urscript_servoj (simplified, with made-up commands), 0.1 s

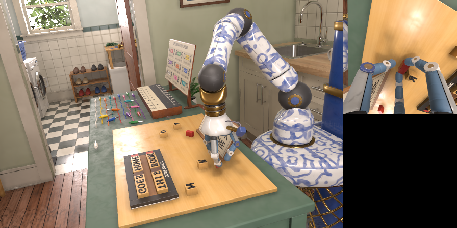R joints 33 34 74 112 -33 65 61, 393 163 48, -5 0 -100, 99 -10 -5, 28, tips 0 -19 145, 21 9 146, -22 10 146. Torso joints 414. Base. Camera 645 862 480, -16 -92 -35, -97 21 -11
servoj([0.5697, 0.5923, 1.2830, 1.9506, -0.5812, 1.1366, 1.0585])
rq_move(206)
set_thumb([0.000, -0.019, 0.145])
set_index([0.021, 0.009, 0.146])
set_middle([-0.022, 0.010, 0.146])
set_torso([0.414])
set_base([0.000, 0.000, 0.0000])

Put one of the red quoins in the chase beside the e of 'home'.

servoj([0.5926, 0.6112, 1.3126, 1.8730, -0.5949, 1.2323, 0.9058])
rq_move(232)
set_index([0.015, 0.008, 0.144])
set_middle([-0.016, 0.009, 0.144])
